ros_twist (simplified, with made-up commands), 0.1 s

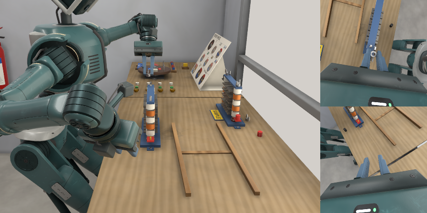R 282 -550 165, 26 64 -72, 93 -37 0, 27. L 323 21 206, 0 -50 -86, -100 0 0, 17. Base. Camera 338 -1173 490, 3 94 -34, 100 -2 1

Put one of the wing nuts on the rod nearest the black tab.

right_twist: {linear: {x: 0.000, y: 0.000, z: 0.000}, angular: {x: 0.00, y: 0.00, z: 0.00}}
right_gripper: {position: 0.027}
left_twist: {linear: {x: 0.038, y: -0.084, z: -0.031}, angular: {x: 0.00, y: 0.00, z: 0.00}}
left_gripper: {position: 0.000}
cmd_vel: {linear: {x: 0.000, y: 0.000}, angular: {z: 0.00}}
